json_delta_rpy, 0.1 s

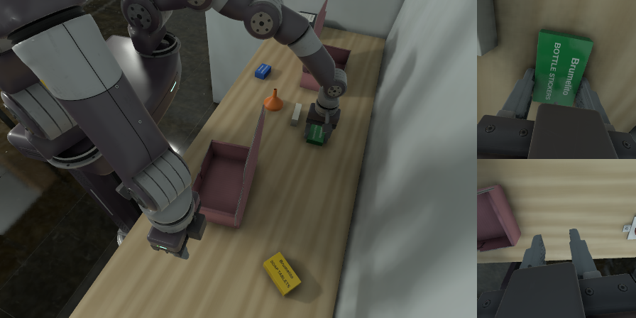R 328 -303 212, 0 0 -100, -1 -100 0, 36. L 575 224 15, 0 0 -100, 100 -8 0, 57. Base. Camera 470 -452 714, -15 58 -80, 97 26 0

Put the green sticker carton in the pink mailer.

{"left": {"position": {"x": 0.2, "y": -0.7, "z": -0.3}, "grip": 0.58}}
